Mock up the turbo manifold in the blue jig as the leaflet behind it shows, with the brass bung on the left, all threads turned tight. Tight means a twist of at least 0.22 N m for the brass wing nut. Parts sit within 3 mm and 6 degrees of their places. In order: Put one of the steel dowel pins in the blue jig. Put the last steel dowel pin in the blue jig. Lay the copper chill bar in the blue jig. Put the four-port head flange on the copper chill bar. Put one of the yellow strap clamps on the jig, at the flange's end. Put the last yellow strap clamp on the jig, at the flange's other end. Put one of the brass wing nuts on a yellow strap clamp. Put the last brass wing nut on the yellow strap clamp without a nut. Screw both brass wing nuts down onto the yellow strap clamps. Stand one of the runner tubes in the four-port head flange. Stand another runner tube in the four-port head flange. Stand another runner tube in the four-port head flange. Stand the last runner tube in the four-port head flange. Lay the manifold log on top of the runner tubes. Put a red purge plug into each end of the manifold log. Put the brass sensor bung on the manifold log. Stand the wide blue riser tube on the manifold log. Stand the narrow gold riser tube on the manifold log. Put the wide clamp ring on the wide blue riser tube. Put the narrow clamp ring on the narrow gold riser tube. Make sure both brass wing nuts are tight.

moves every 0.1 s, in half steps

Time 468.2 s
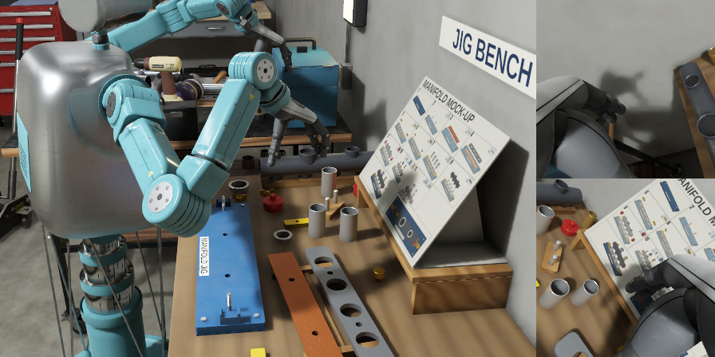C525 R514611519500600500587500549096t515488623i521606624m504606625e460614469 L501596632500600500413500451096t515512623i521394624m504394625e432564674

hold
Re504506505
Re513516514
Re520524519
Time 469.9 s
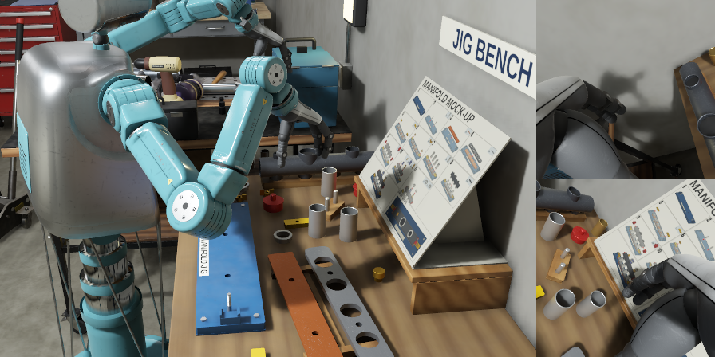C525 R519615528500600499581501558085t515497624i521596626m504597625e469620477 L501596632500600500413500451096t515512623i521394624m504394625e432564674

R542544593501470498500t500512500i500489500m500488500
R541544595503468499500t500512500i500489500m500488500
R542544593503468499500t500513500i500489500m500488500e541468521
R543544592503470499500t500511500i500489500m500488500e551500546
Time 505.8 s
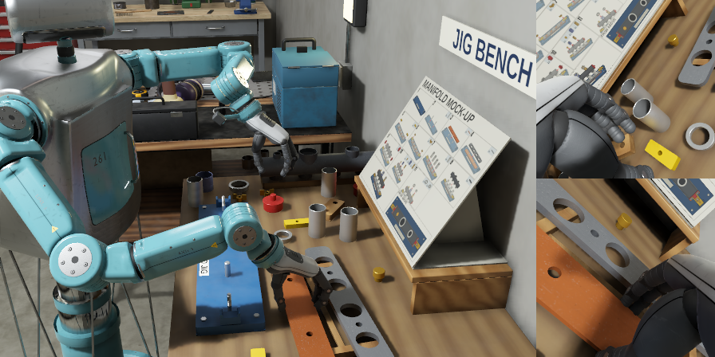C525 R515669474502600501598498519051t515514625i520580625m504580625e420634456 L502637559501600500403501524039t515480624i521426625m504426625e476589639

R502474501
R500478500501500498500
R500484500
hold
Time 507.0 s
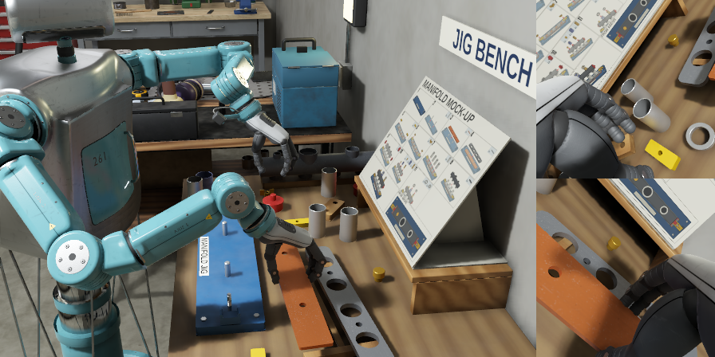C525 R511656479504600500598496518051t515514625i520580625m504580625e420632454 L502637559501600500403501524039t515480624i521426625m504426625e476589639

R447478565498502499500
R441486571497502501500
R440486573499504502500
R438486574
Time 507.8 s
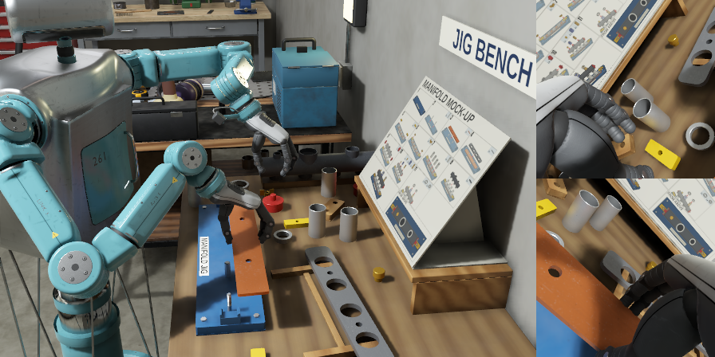C525 R486652508504600498599496514051t515514625i520580625m504580625e417641460 L502637559501600500403501524039t515480624i521426625m504426625e476589639

R444492566499502502500
R455506553499502502500
R469522538500502500500
R485530521
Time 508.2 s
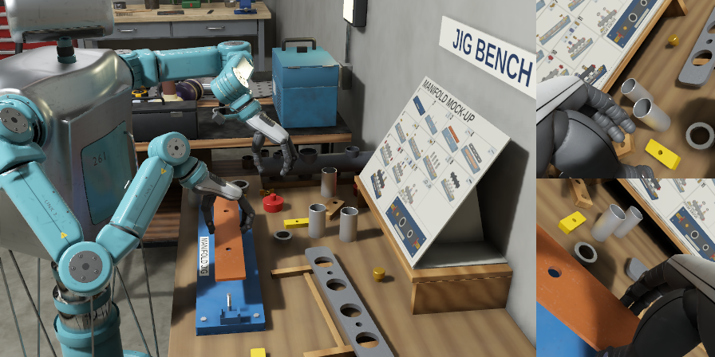C525 R477654520503600498599497512051t515514625i520580625m504580625e416645466 L502637559501600500403501524039t515480624i521426625m504426625e476589639

R494528508
R498514499t504553478m501480494
hold
hold
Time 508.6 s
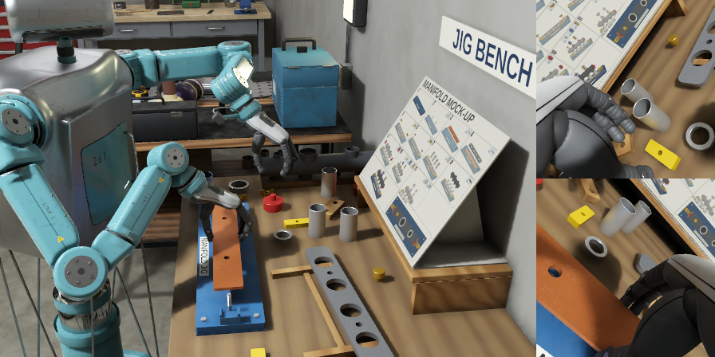C525 R476659520503600498599497512051t515514625i520580625m504580625e414647466 L502637559501600500403501524039t515480624i521426625m504426625e476589639

hold
hold
R499496502
R499498502
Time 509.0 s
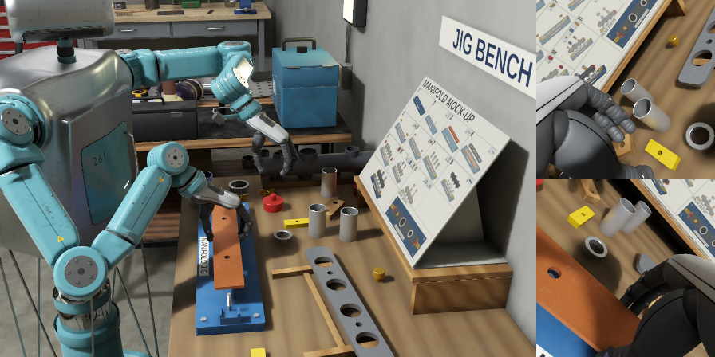C525 R476659521503600498599497512051t514514625i520580625m504580625e414647466 L502637559501600500403501524039t515480624i521426625m504426625e476589639

R499500502499500502500
R499500502
R499500502
R500500500
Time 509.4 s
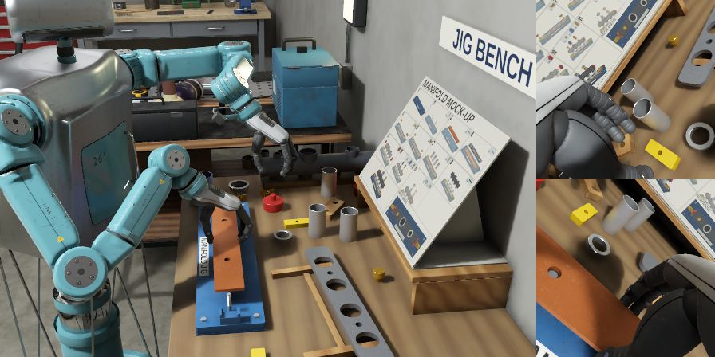C525 R476661521502600498599498512051t514514625i520580625m504580625e413648466 L502637559501600500403501524039t515480624i521426625m504426625e476589639

R498500499
R498502499
R500506500
R500512500
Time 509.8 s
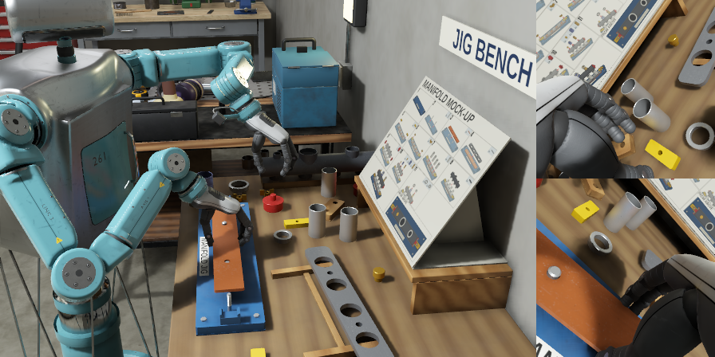C525 R476663521503600498599498512051t514514625i520580625m504580625e412648466 L502637559501600500403501524039t515480624i521426625m504426625e476589639

R500514500
R499514502
R499510502
R500506500
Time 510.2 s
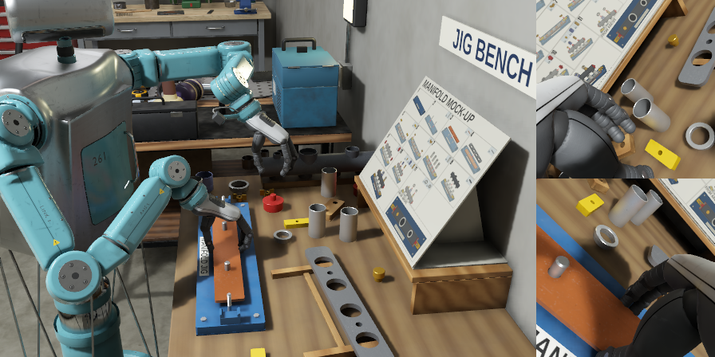C525 R476667521502600498599498512051t514514625i520580625m504580625e410649466 L502637559501600500403501524039t515480624i521426625m504426625e476589639

R500500500
hold
hold
R500502500t501529494i501481497m500489498 L500476500
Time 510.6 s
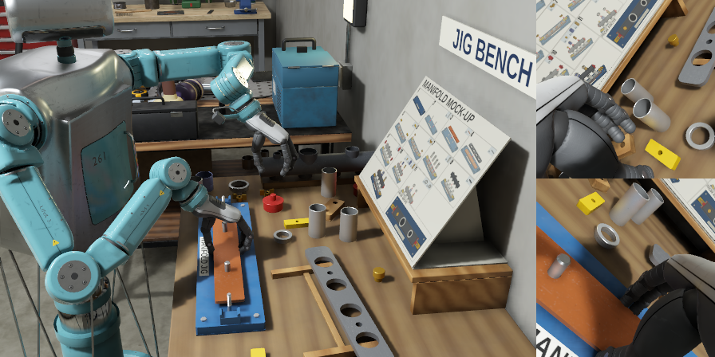C525 R476668521502600498599498512051t514514625i520580625m504580625e410650466 L502637559501600500403501524039t515480624i521426625m504426625e476589639

Rt501500500i500499500m500499500 L500454500
Rt500499500i500501500m500501500 L500462500
Rt500499500i499501500m500501500
Rt500499500i500503500m500503500
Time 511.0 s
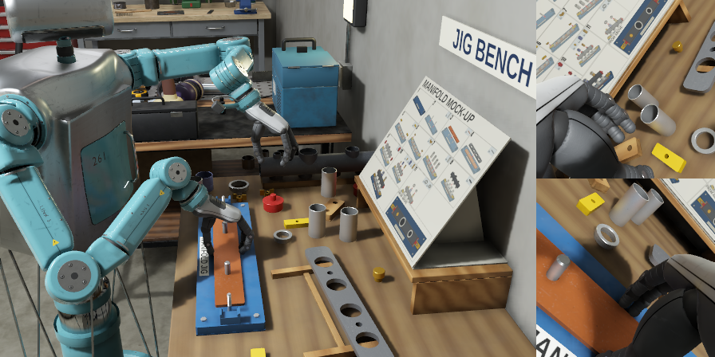C525 R476668521503600498599498512055t514511625i520582625m504582625e410650466 L502630559501600500403501524039t515480624i521426625m504426625e476586639

Rt500498500i500503500m500503500
Rt501491499i500508500m500508500
Rt501488499i501510500m500510500
Ri501506500m501507500
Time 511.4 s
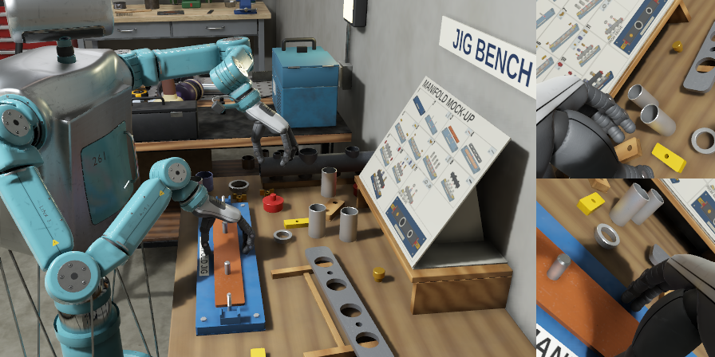C525 R476668521503600498599498512073t515503624i520591625m504591626e410650466 L502630559501600500403501524039t515480624i521426625m504426625e476586639

R498498499i501501500m501501500
R501470498t501498500i500497500m500497500e516488495
R506442496t500503501i500497500
R522430487501498498500t500505501
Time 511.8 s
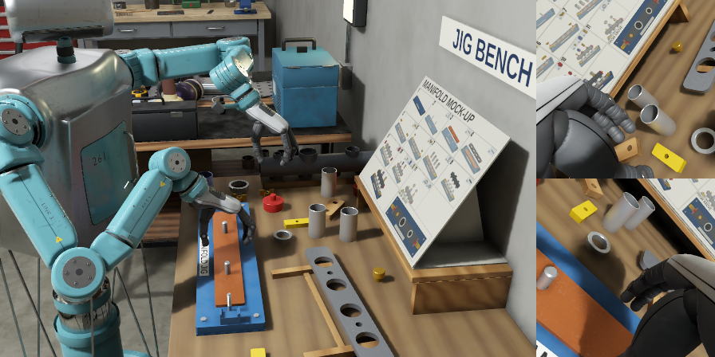C525 R477660520503600498599497512073t515501624i521589625m504589626e413647465 L502630559501600500403501524039t515480624i521426625m504426625e476586639

R540438473
R562460457502496501500
R578482448502496501500
R585494442500496500500
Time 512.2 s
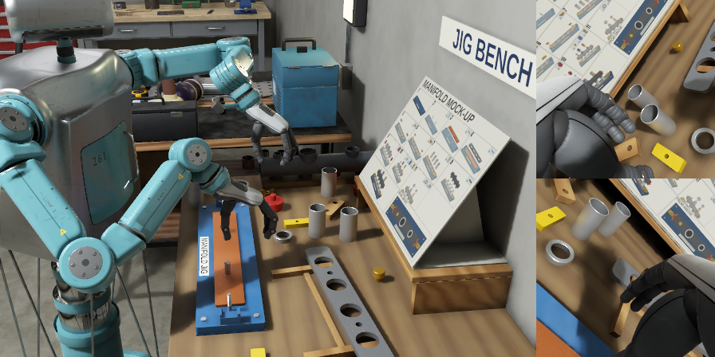C525 R491653511503600499599498515069t515504625i521588625m504589626e419641463 L502630559501600500403501524039t515480624i521426625m504426625e476586639

R586498441501496498500
R586498441501496498500
R584500440501496498500
R585500442501496498500
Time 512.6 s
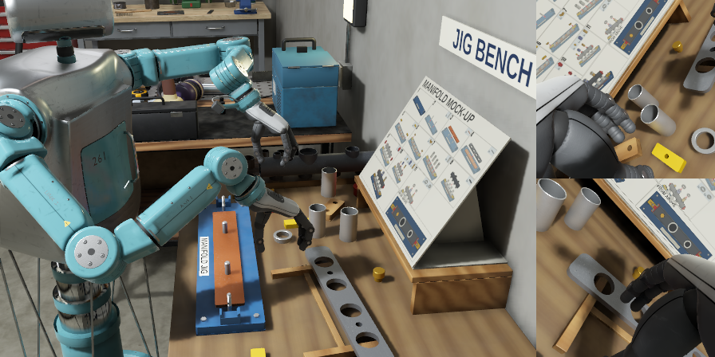C525 R509653498503600499598498518069t515504625i521588625m504589626e425634461 L502630559501600500403501524039t515480624i521426625m504426625e476586639

R585500442
R585500442501496498500
R585502442501496498500
R585508442501496498500
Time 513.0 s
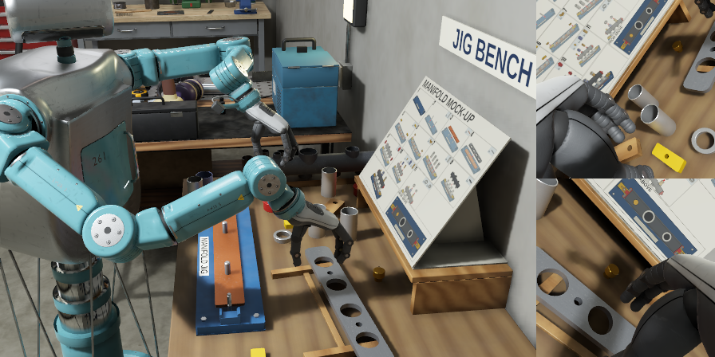C525 R527653486503600501598497521069t515505625i521588625m504589626e433625464 L502630559501600500403501524039t515480624i521426625m504426625e476586639

R579520446
R555538463499498497500
R528550481499498497500
R510538494
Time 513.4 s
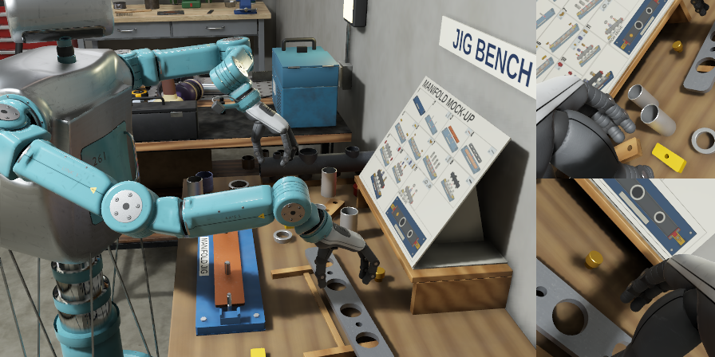C525 R537661479503600501597496522069t515505625i521588625m504589626e441617471 L502630559501600500403501524039t515480624i521426625m504426625e476586639

R503516499
hold
hold
hold
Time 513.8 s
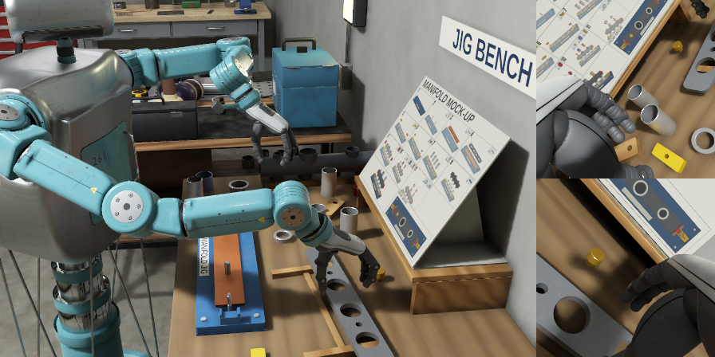C525 R537662479504600501597496522069t515505625i521588625m504589626e441617472 L502630559501600500403501524039t515480624i521426625m504426625e476586639

R500518500
R502536501
R502542501
R502536501
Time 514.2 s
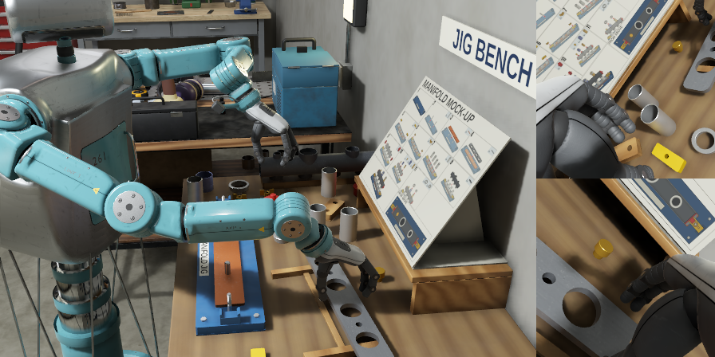C525 R537668479504600501597496522069t515505625i521588625m504589626e441618474 L502630559501600500403501524039t515480624i521426625m504426625e476586639

R500522500
hold
hold
Rt500501500i500498500m500497500
Rt500503500i500495500m500495500
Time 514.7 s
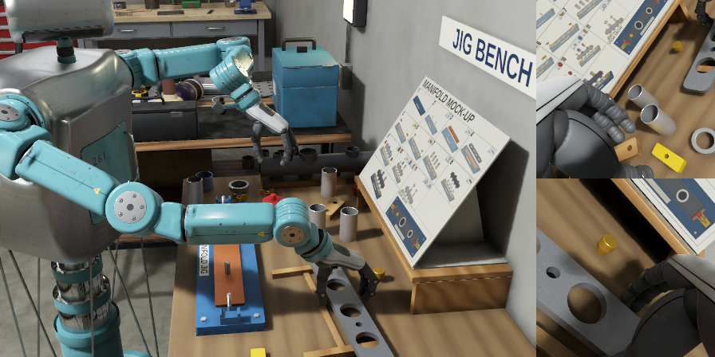C525 R537670479504600501597496522067t515505625i521587625m504587626e441619474 L502630559501600500403501524039t515480624i521426625m504426625e476586639

Rm500495500
Rt500503500i500495500m500495500
Rt500503500i500495500m500495500
Rt500503500i500495500m500495500
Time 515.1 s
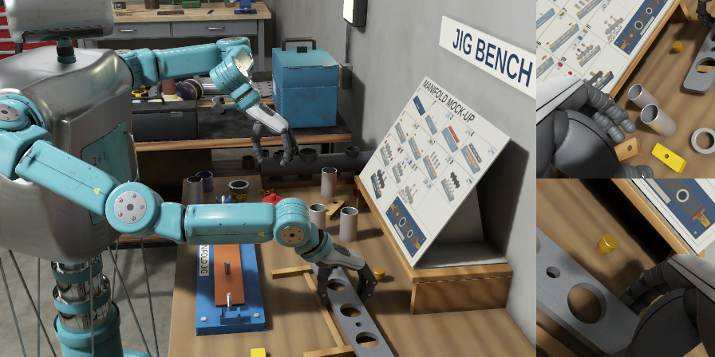C525 R537670479504600501597496522058t515509625i521581625m504581626e441619474 L502630559501600500403501524039t515480624i521426625m504426625e476586639

Rt500503500i500495500m500495500
Rt500504500i500501500m500500499
Rt500508499i500495499m500497499
R498500499t501528495i500481496m500489497
Rt504546486i499468491m501482495
Rt505551482i499465489m501480494
Rt505552480i499463488m501478494
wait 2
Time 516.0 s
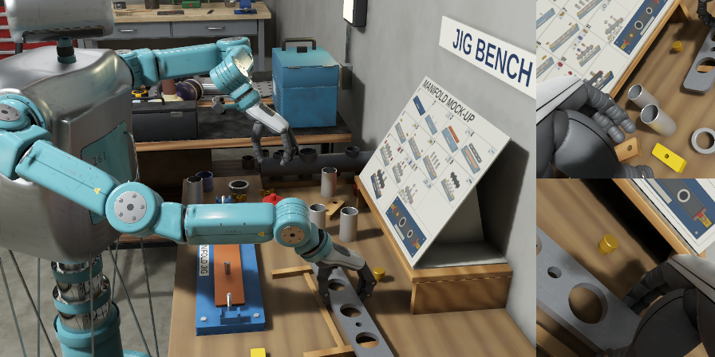C525 R537670480503600501597496523051t515513625i517579625m504579625e441619475 L502630559501600500403501524039t515480624i521426625m504426625e476586639

Rm501478494
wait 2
R501490498
R501480498
R500464500
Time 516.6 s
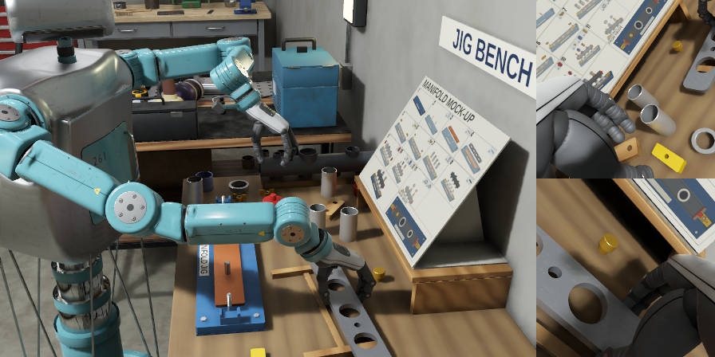C525 R537670479503600501597497523051t516513625i517578625m504579625e441619474 L502630559501600500403501524039t515480624i521426625m504426625e476586639

R497446505
R487436512501502498500
R474430520t501553479
R456440529500502500500e470524462
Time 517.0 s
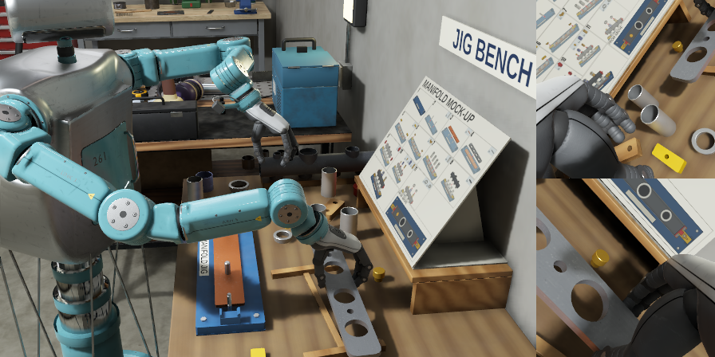C525 R534660481503600501598497521051t518512625i516578625m503578626e438621469 L502630559501600500403501524039t515480624i521426625m504426625e476586639

R441454542498504499500e463534463
R428474549500504500500e460540468
R426478552e461538476
R424482553500502500500e463536484
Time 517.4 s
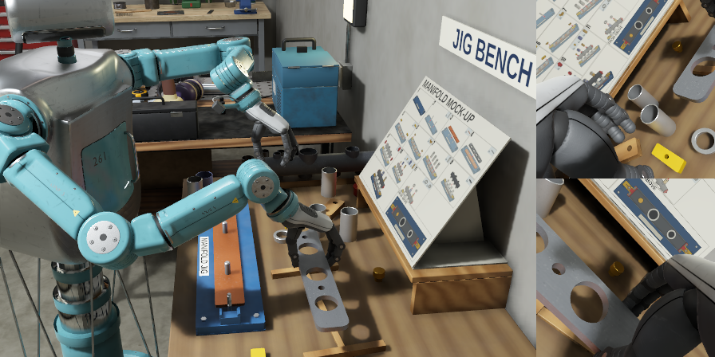C525 R520655490504600501598496519051t516512625i516578625m503578626e430629463 L502630559501600500403501524039t515480624i521426625m504426625e476586639

R424482556500504500500t501553479i504463488e468532488
R424482553e471526492
R424484553500502500500e473524495
R424484553500502500500i501465489m500479493e478522500
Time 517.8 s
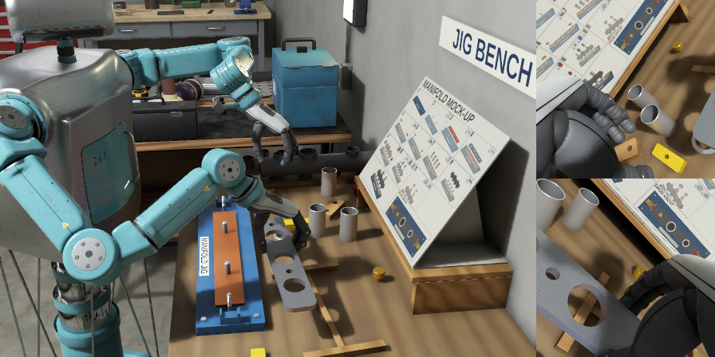C525 R504653501504600500599496516051t512512624i521577625m505579626e423636461 L502630559501600500403501524039t515480624i521426625m504426625e476586639

R425484554502502501500e482522504
R425484554502504501500e487520507
R424484553t510553480i496468490
R426484552499502502500t513553480i495469490
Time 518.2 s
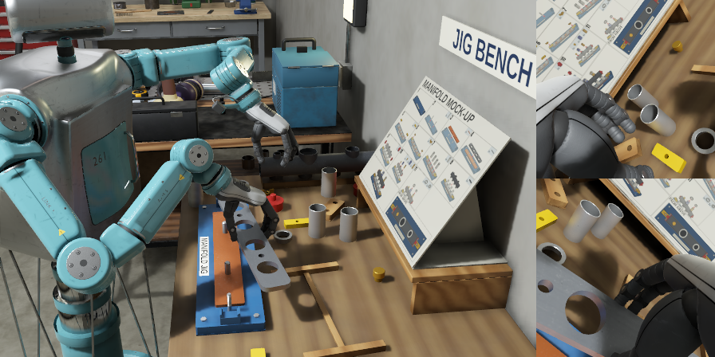C525 R488652512504600501599496514050t507512624i526576625m505579626e419641462 L502630559501600500403501524039t515480624i521426625m504426625e476586639

R433488549499502502500
R447506538500502500500t514554479i495468489m499477492
R462522526500502500500
R480530512t511554479i497466489m500479493
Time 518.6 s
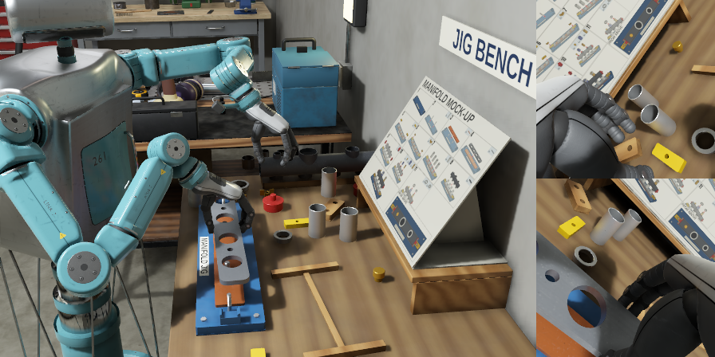C525 R477654520504600501599496512051t514511625i521577625m504578626e416645465 L502630559501600500403501524039t515480624i521426625m504426625e476586639

R493524505
R499512502
Rt502554479i501465488m501482494
hold
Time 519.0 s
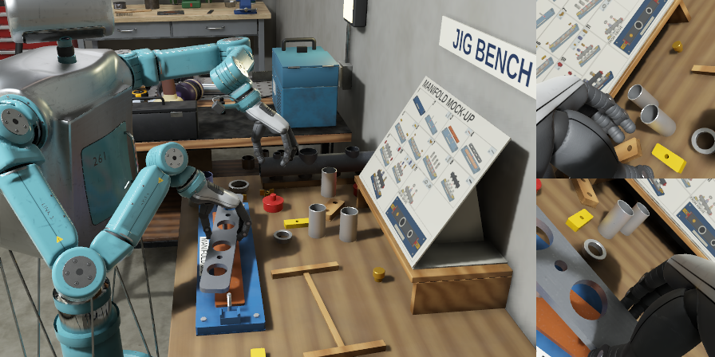C525 R476659521504600501599496512050t521511625i518577625m503576625e413647465 L502630559501600500403501524039t515480624i521426625m504426625e476586639

hold
Rt499554479
R500492500497498501500
R502488501493486501500
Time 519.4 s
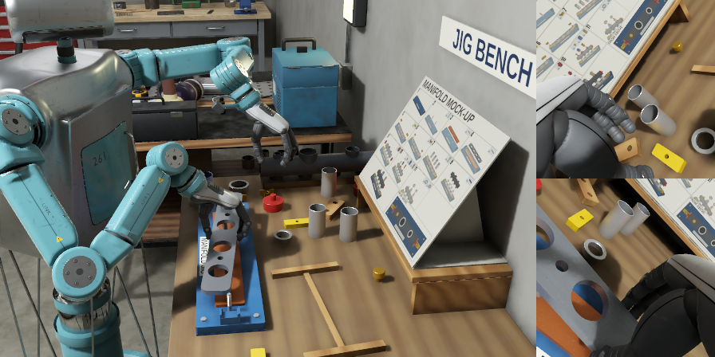C525 R476658521503600500599497512050t519511625i517577625m502576626e414647465 L502630559501600500403501524039t515480624i521426625m504426625e476586639

R505484503491476500500
R504486500494480499500t499554479
R502490501
hold
